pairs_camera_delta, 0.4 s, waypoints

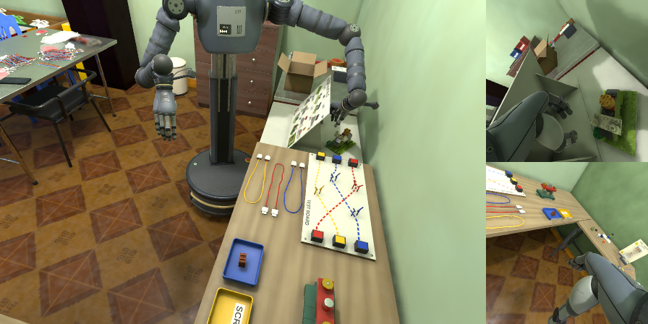R -264 -129 990, -7 74 67, 18 67 -72, 96, tips 15 -12 123, 21 106 124, 4 106 125, -13 107 122, -28 104 102. L 457 -199 1309, -19 70 69, -4 70 -72, 30, tips 15 -24 124, 24 -70 126, 6 -69 125, -10 -40 66, -22 -39 60. Base. Camera 845, 7 -74 -67

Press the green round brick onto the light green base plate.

R: position x=+0 y=+1 z=+0 | L: position x=+4 y=-51 z=-46 rotation rx=-1.3 ry=+1.3 rz=-0.4 grip=-1 thumb thumb_x=+0 thumb_y=-1 thumb_z=+0 index index_x=+0 index_y=+0 index_z=+0 middle middle_x=+0 middle_y=+0 middle_z=+1 ring ring_x=+0 ring_y=+0 ring_z=+0 little little_x=+0 little_y=+0 little_z=+0 | base forward=+0 left=+0 turn_left=+0.0
